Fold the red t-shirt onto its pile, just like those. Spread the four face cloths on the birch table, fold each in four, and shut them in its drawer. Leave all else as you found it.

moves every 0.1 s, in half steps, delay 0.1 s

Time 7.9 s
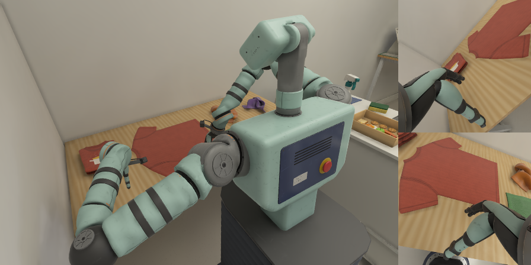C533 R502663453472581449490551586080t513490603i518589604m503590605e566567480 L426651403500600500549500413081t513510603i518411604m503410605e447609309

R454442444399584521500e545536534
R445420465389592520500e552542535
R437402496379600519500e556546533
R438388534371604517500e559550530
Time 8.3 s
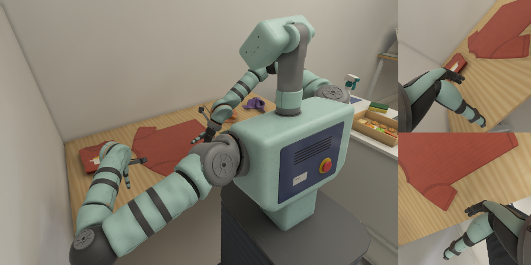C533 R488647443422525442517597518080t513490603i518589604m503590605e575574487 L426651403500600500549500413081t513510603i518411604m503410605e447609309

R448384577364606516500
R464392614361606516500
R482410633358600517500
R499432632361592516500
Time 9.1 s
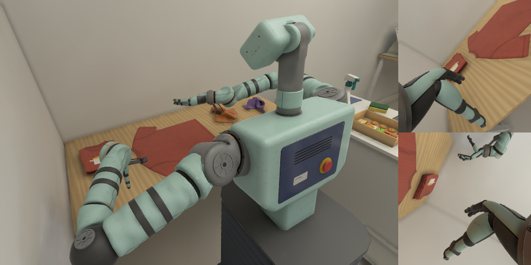C533 R479614491431526568428472437080t513490603i518589604m503590605e596593494 L426651403500600500549500413081t513510603i518411604m503410605e447609309

R528516543394570518500e487552494
R539532529403566511500e488548492
R549542514410562503500
R557550505419558496500
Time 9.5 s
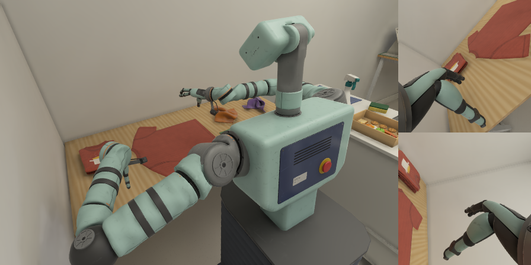C533 R486621500461573556419444517080t513490603i518589604m503590605e594603493 L426651403500600500549500413081t513510603i518411604m503410605e447609309

R562554501431552490500
R569556500441548486500
R572552499452542482500e514526493
R568542498462536483500e515522495
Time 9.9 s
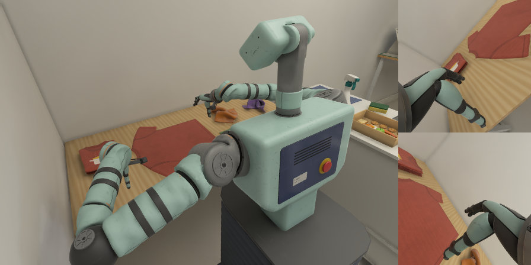C533 R501634499484596523433472569080t513490603i518589604m503590605e595611491 L426651403500600500549500413081t513510603i518411604m503410605e447609309

R561534497469530484500e514516496
R551526497476524485500e510514498
R538518496484518488500e507508498
R527510497490510494500e506504500
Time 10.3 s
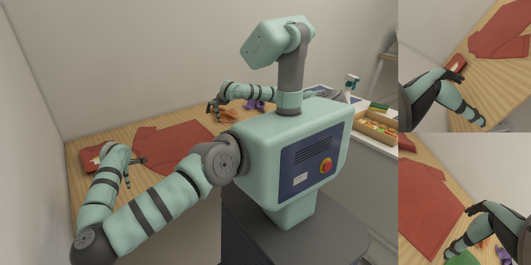C533 R513642498498600504448496585080t513490603i518589604m503590605e599615490 L426651403500600500549500413081t513510603i518411604m503410605e447609309

R515502498495504496500e503502500
hold
hold
hold
hold
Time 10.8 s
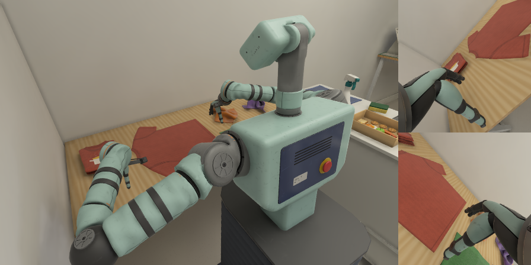C533 R516643498500600500451500587080t513490603i518589604m503590605e600615490 L426651403500600500549500413081t513510603i518411604m503410605e447609309

hold
R504496498
R504494498
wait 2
R503500500t500501501i500499501m500498500 L512496511t500499500i500501500m500502500
Rt500507501i500493501m500493500 L523494523t500493501i500507501m500507500
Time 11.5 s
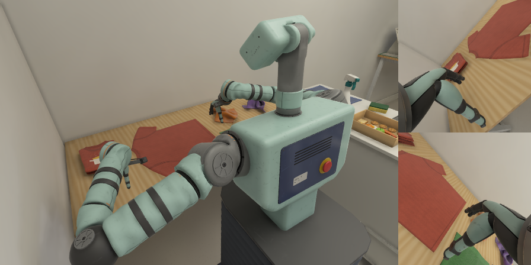C533 R516643498500600500451500587080t513490603i518589604m503590605e600615490 L426651403500600500549500413081t513510603i518411604m503410605e447609309

R503502500t500511501i500488501m500488500 L530494532t500489501i500512501m500512500
R503502500t500514501i500489500m500488500 L532494536t500485501i500514501m500512500
R504502498t500513500m500488500 L535494539t500487500i500512500m500512500
R504502498t500512500i500493499m500488500 L540494543t500489500i500510500m500511500e471492549
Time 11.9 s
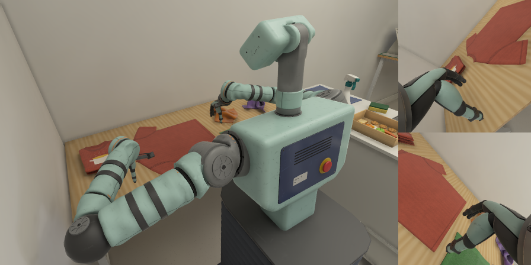C533 R516644498500600500451500587066t513500605i518577606m503579605e600616490 L431650409500600499549500413066t513500605i518422606m503421605e442606315

R503502500499502502500t500511500i500489500m500488500 L541494547t500491500i500505500m500504500e470500556
R503502500t500506500i500489500m500495500 L544492549t500497500i500501500m500501500e471512560
R503504500500500500500t500504500i500495500m500495500 L544492549t500498500i500502500m500501500
R503502500m500499500 L546492551t501487498i500510499m500506499
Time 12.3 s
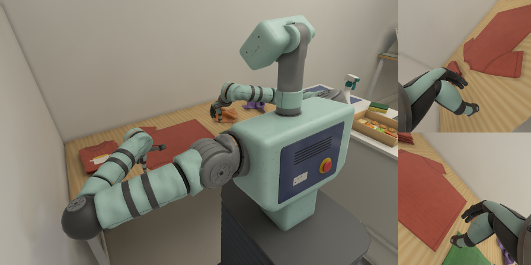C533 R516645498500600500451500587041t513512605i518566606m503566605e600617490 L440650420500600499549500413046t513489605i518431606m504429605e435605327

R503504497t501513498i500493499m500494499 L546492551t499500500i500502500m500502500
R503504497t500501500i500498500m500499500 L544492549t500502500i500499500m500502500
R503502500t501512498i500491499m500495499 L541492547
R503502500t499495500i500502500m500501500 L541494544
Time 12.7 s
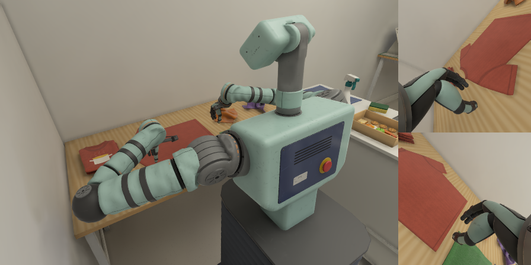C533 R516647498500600500451500587029t513520604i518561605m504563605e600617490 L449649431500600499549500413040t513486604i518435605m504432605e432613343

R504502498t499496500i500503500 L538494541
R503502497t499493501 L534494537
R501500498 L530494532
R501500498 L526494525
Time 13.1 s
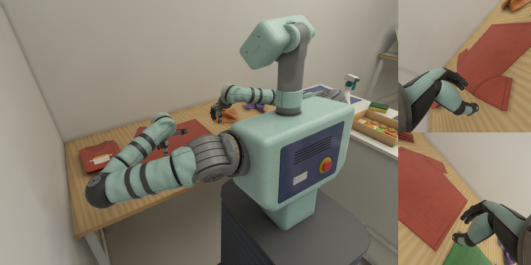C533 R516648498500600500451500587034t513516604i518563605m504563605e601618490 L457648441500600499549500413043t513489604i518433605m504433605e432618357

L515496513
L506496502
hold
hold
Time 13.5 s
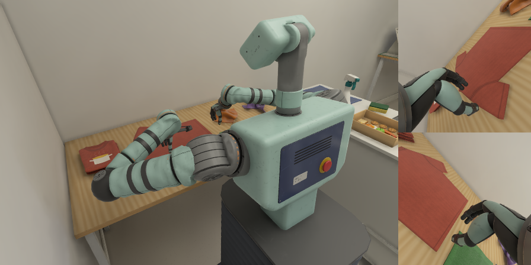C533 R516648498500600500451500587036t512515604i518564605m504563605e601618489 L461648445500600500549500413043t513489604i518433605m504433605e432620363

hold
R503498500
hold
L503494497
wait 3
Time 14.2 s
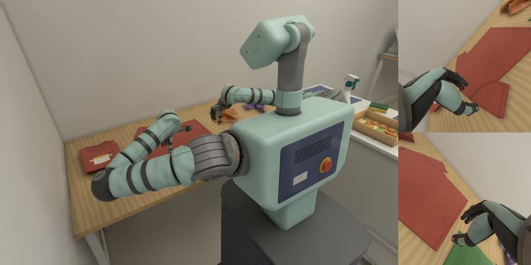C533 R516648498500600500451500587036t512515604i518564605m504563605e601618489 L461648444500600500549500413043t513489604i518433605m504433605e432619363

R501502498 L503502500
R501516498e496518505 L502516501e493506505
R503532500498500499500e495536512 L502532501e485512508
R502546501e495548514 L500544500498500499500e482520508
R500552503e498550514 L500550500e485526508
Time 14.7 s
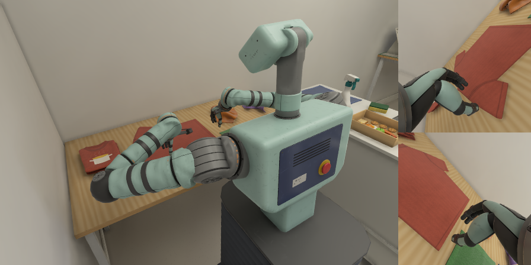C533 R516653498500600499451501587036t512515604i518564605m504563605e600623490 L461652444500600500549500413043t513489604i518433605m504433605e431621363

R500548500e497546516 L501548498e485528508
R503538497e496542517 L503540497e486528509
R503532497e496540517 L503532497e487528512
R503534497e494538519 L503534500e487528512
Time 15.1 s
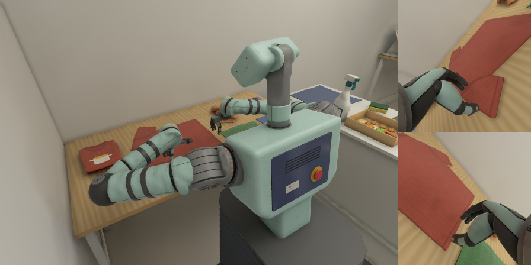C533 R516664498501600499451501587036t512515604i518564605m504563605e600633494 L460664445501600499549499413043t513489604i518433605m504433605e427627364

R501534498e494534522 L503534500e487526512
R503530500e493528523 L501530498e487522512
R504516498e493518526 L501518498502500501500e484514512
R503500497502500501500e496500520 L503502497e489500509
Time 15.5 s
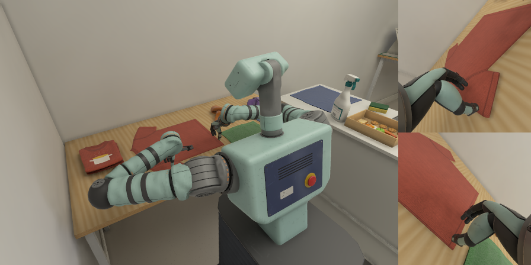C533 R516673498501600499451501587036t512515604i518564605m504563605e599640499 L461672445501600499549499413043t513489604i518433605m504433605e424632367

Re498492509 Le496494505
hold
hold
R501500498
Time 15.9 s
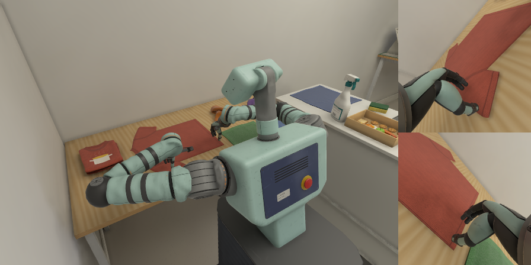C533 R516673498500600500451500587036t512515604i518564605m504563605e598640502 L461672444500600500549500413044t513489604i518433605m504433605e423631367

hold
R500506500 L503506500
R500516500 L501516498
R500524500 L500524500
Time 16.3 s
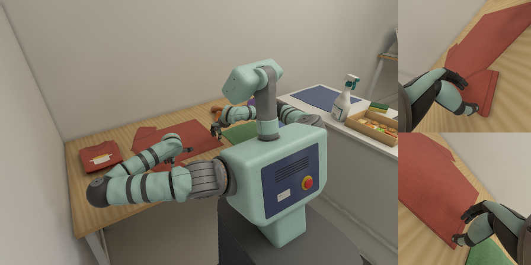C533 R516674498500600500451500587036t512515604i518564605m504563605e598640501 L461673445500600500549500413044t513489604i518433605m504433605e423632368

R500528500 L502528501
R500526500 L502526501
R500522500 L500524500
R500512500 L501514498
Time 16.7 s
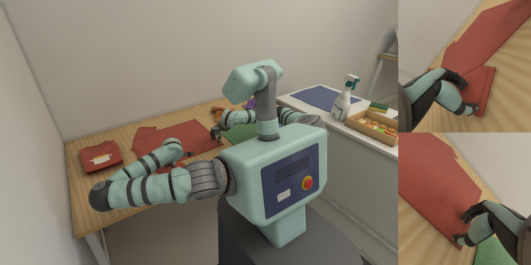C533 R516680498500600500451500587036t512515604i518564605m504563605e598644500 L460679445500600500549500413044t513489604i518433605m504433605e423637367

hold
hold
hold
R503500500 L503498500
R503502500 L503500500
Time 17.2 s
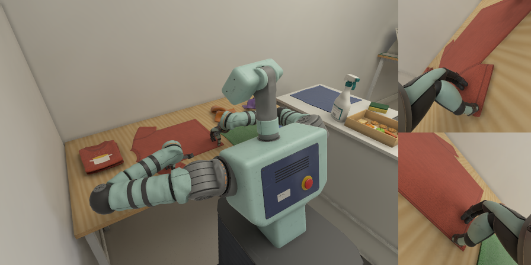C533 R515681498500600500451500587036t512515604i518564605m504563605e599645500 L460682445500600500549500413044t513489604i518433605m504433605e424638367

R501502498 L501502498
R501502498 L501504498
R503502497 L500502500
R503502497 L501502498
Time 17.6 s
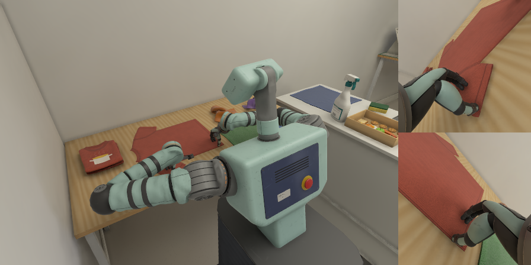C533 R515682499500600500451500587036t512515604i518564605m504563605e599646500 L460683445500600500549500413044t513489604i518433605m504433605e424639367

R501502498 L501504498
hold
Ri500499500m500500501 L501504498500498500500
Lm500499500
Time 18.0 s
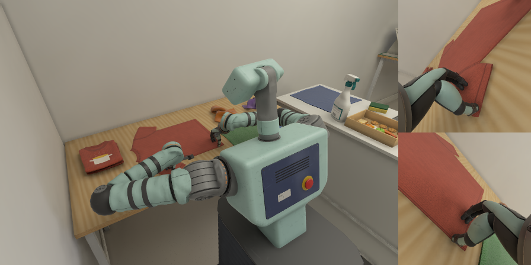C533 R516683498500600500451500587036t512515604i518564605m504564605e599646499 L460683445500600500549500413044t513489604i518433605m504433605e424639366

hold
Lm500499501
Rt500502500i500498500m500498500 Lt500499500i500502500m500501501
R500502500t500505500i500495500m500495500 L500502500t500495500i500505500m500504500
R500502503 L499502502m500505500
R500502503t500505500m500495500 L499502504i500505500m500505500
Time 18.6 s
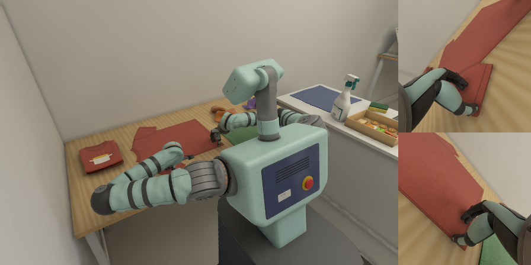C533 R515683499500600500451500587034t512516605i518563605m503562605e599646500 L460683445500600500550500413042t513488604i518434605m504433605e424639367

R499502504t500505500i500496500m500495500 L499502504t500496500i500505500m500505500
R497502503i500496500 L500502503t500496500i500505500m500505500
R499502502t500505500i500496500m500496500 L500502503t500496500i500505500m500505500
R500504503t500505500i500496500m500496500 L499502504502500501500t500496500i500506500m500505500
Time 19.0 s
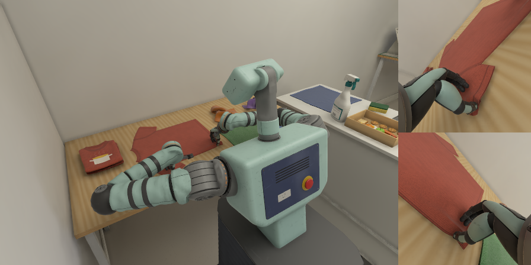C533 R515683500500600500451500587023t512521605i518557605m504556605e598646500 L460683446500600500550500413033t512485604i518439605m504439605e424639367

R499504504t500505500i500496500m500496500 L499504504t500495500i500506500m500505500
R499504504t500505500i500496501m500496501 L500504503i500506500m500505500
R497504503t500505499i500496500m500496500 L499502504t500495500i500506500m500505500
R497504503t500506500i500495500m500496500 L499502504t501495500i500506500m500505500
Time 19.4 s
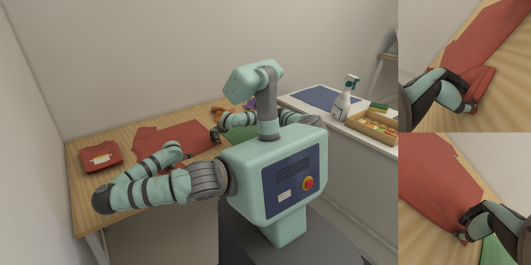C533 R514683501500600500451500587014t512526605i518553605m504552605e598646499 L459683447499600501550501413025t512483605i518445606m504445605e424640368

R500504503t500505500i500495500m500495500 L499502504t501494500i500506500m500505500
Ri500496500 L497502503t501494500i500507500m500505500
R500504500t500506499i500495500m500495500 L497504503t501494500i500507500m500505500
Rt500507499i500494500m500495500 L500502503502500501500t500494500i500507499m500505500
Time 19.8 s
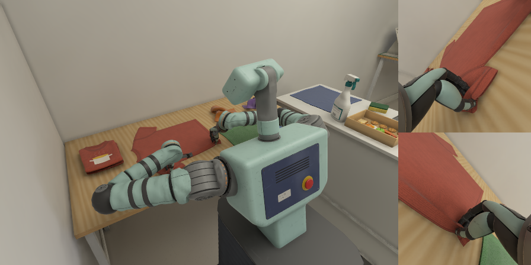C533 R514683502500600500451500587006t512529605i518548606m504548605e598646500 L459683448499600501550501413015t512478605i518451606m504451605e424640368

Rt500507499i500494500m500495500 L502504501t500494500i500508498m500505500
Rt500507500i500493499m500495500 Lt500493500i500507498m500505500
Rt501506498i500495498m500498499 L500502500t500498500m500505500
Rt502521492i499486494m500493496 Lm500505500
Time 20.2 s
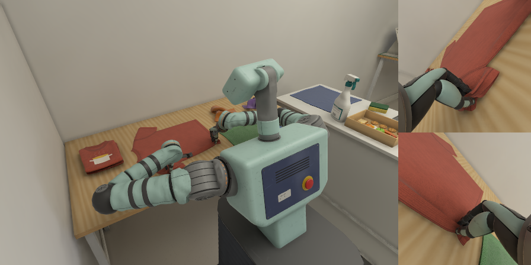C533 R514683502500600500451500587001t512531606i518544606m503544606e598646500 L459683448499600501550502413004t512474605i518458605m504456605e424640368

Rt504534483i497478489m501488494 Lt501492498i499504499m500502499
Rt505540478i495475486m501486493 Lt502478493i498511495m500506497
Rt506539478i494479488 Lt504466485i497519490m501509494
Ri495478487 Lt505463481i497523487m501511493
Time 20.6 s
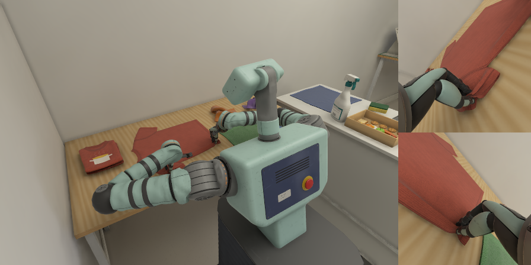C533 R514683502500600500451500587000t511532605i519540605m502543606e598646500 L458683449499600501550502413001t512473605i518460605m504459605e424640368

Li497523486
Lt505463480i497523486
hold
hold
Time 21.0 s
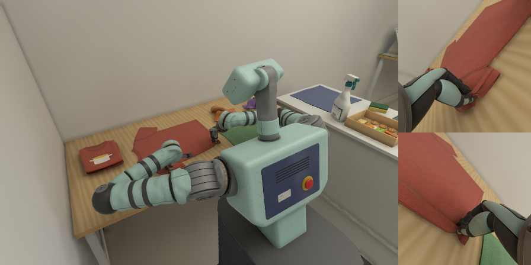C533 R514683502500600500451500587000t511532605i519540605m504543606e598646500 L458683448499600501550502413000t513471605i518459605m503461605e424640368

R503500500 L500494503
R503496500 L499486504498502499500
R502490501 L496478507
R502486501 L495470509498500499500m501510494
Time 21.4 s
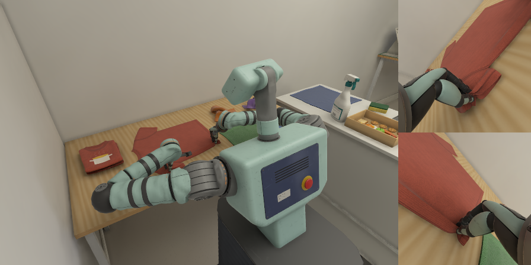C533 R514682502500600500451500587000t511532605i519540605m504543606e598646500 L458681449500600501549501413000t513470605i518459605m503460605e424639369

R502484501498500499500 L495468512497500497500
R500482503496500499500 L495468515497500497500
R499482504496500499500 L491466519497500497500
R498484506493500496500 L489466522494500498500
